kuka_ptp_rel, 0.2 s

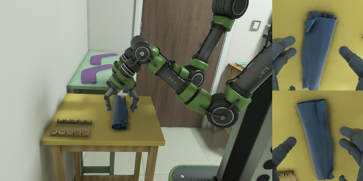R joints -19 15 109 -14 -86 -162, 570 -83 74, -1 0 -100, -100 5 1, 75, tips 0 -47 145, 12 46 147, -12 45 146. L joints -22 16 107 -16 -87 -159, 569 59 73, 0 0 -100, 100 7 0, 76, tips 0 47 145, 12 -46 146, -12 -45 147. Torso joints 528. Base. Camera 580 753 465, -9 -91 -41, -100 6 8

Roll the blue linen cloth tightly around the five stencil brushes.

R: PTP_REL {A1 0.60, A2 -4.20, A3 8.50, A4 -3.17, A5 -1.56, A6 0.83}
R: GRIP(75.4)
L: PTP_REL {A1 0.53, A2 -4.20, A3 8.57, A4 -3.04, A5 -1.75, A6 0.50}
